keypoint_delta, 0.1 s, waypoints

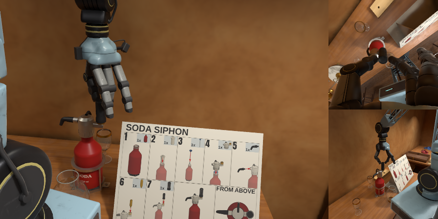R -164 302 692, 2 100 -1, 68 -2 -74, 28, tips 0 -27 176, 30 96 176, 0 24 178, -30 96 175. Camera 632, 3 43 90, 100 -7 0

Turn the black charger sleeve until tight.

R500480500491501510509501490t500492500i500515492m500509500r500516491
